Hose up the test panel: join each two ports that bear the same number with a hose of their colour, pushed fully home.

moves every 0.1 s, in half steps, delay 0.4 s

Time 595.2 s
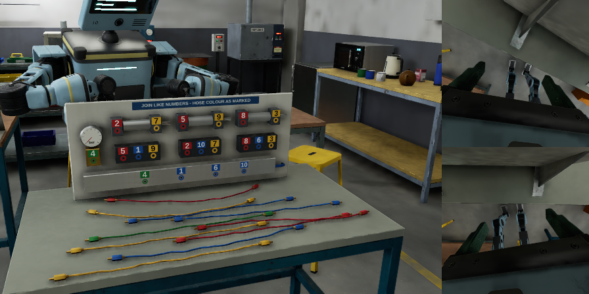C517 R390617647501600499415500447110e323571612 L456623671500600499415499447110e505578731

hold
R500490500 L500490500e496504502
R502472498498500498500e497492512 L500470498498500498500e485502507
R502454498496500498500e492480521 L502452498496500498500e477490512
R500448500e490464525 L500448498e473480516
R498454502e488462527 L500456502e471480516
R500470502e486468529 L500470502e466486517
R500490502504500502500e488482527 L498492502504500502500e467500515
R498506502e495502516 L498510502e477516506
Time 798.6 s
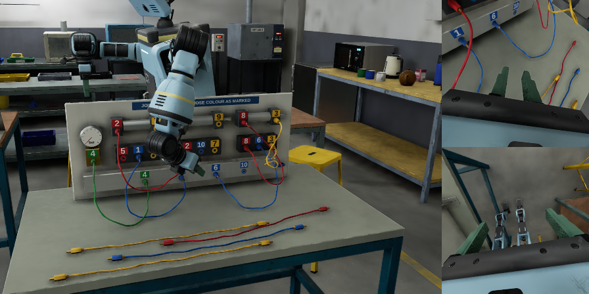C517 R351585717499600500468500595110e339544792 L482624580546564561579501439026e475520578

L587542471500536500500
L585540473500534500500
L576536474500530500500
L564530479498526500500
L546522484498520500500
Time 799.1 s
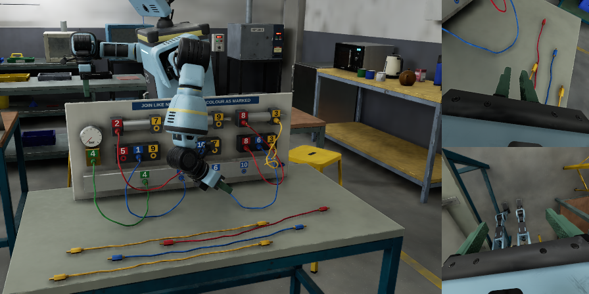C517 R351585717499600500468500595110e339544792 L507636571564564542554501416019e477528576

L531516489500514500500
L517508493500508500500
L506502499
L500500500
hold
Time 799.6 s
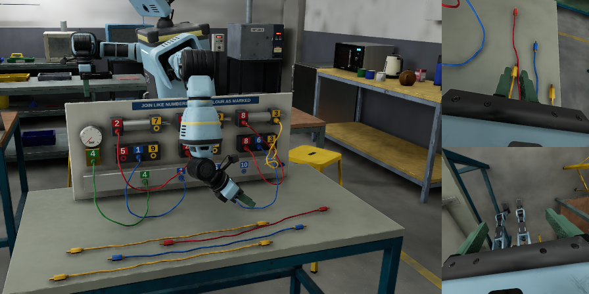C517 R351585717499600500468500595110e339544792 L524644566572564525533500406018e480536575

L500502500
L510516503
L519532508500498500500
L527552510
L527566510500498500500
L520554506
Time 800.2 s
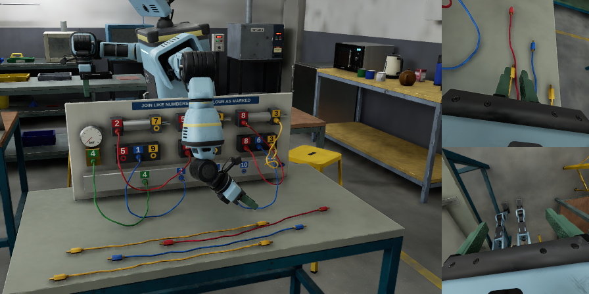C517 R351585717499600500468500595110e339544792 L526646565573564523530500405018e481537575

L506532501
L498514500
hold
hold
hold
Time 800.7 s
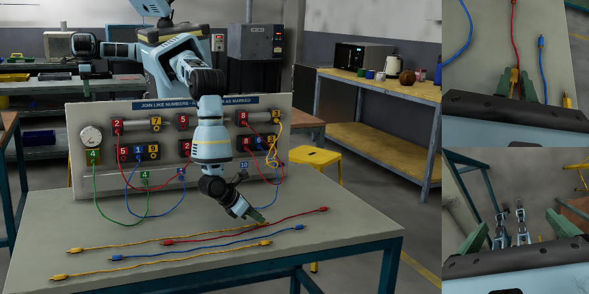C517 R352585717499600500468500595110e339544792 L532659567573564525532500405018e487550577

L499500508
L497500514
L495500514
L495502512
L497508508
L500514504
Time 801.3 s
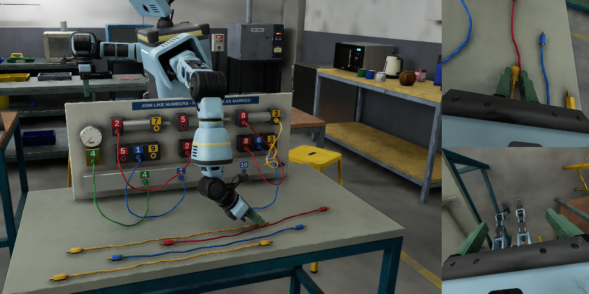C517 R351585717499600500468500595110e339544792 L531660568573564525532500405019e488552577

L500516504
L500514502500498502482
hold
hold
hold
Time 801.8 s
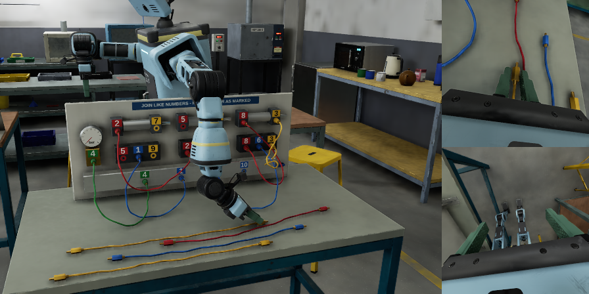C517 R351585718499600500468500595110e339544792 L530661570573564524532500405018e488552577

hold
hold
L496480498
L490458499500498500500
L485442513500486500500
L477442530500474500500
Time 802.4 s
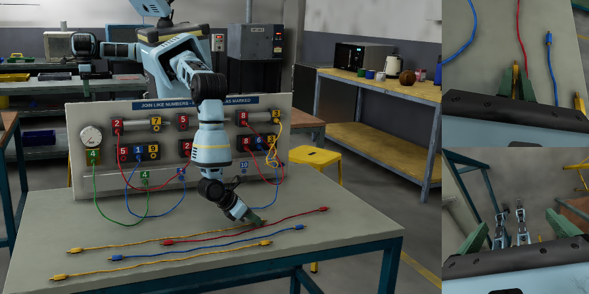C517 R351585717499600500468500595110e339544792 L530662570573564525533500405013e489553578

L475452538500466500500
L475464540502464500500
L475472540502464500500
L477474540500464500500
L479476540500464498500
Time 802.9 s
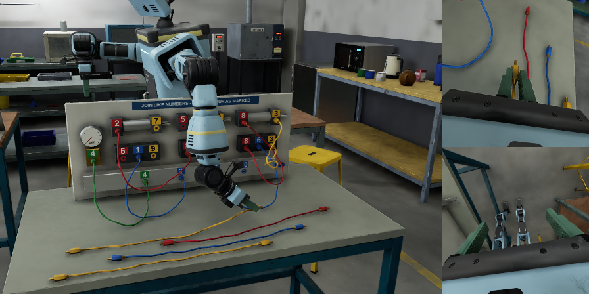C517 R351585717499600500468500595110e339544792 L526650574569565534545500410013e483542576

L477478540500464500500
L477478540500464500500
L477476540500464500500
L476476542500464500500
L477478540500464500500
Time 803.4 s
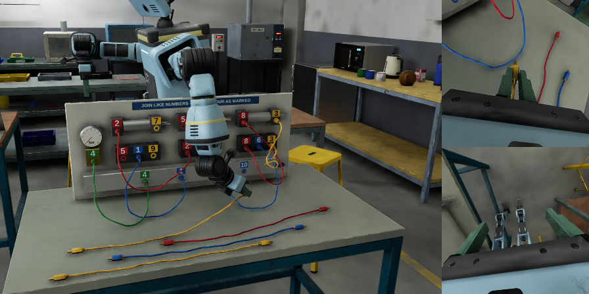C517 R351585717499600500468500595110e339544792 L520643586553564555572500431013e481534576

L477478540500464500500
L477478540500464500500
L477478540500464500500
L475476540500464500500
L475476540500464500500
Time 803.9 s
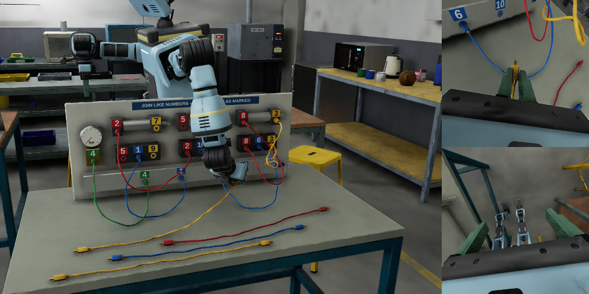C517 R351585717499600500468500595110e339544792 L513636597531564570591500459013e480528576

L477478540500464500500
L477478540500464500500
L474478544500464500500
L472478548500464500500
L472478552502466500500
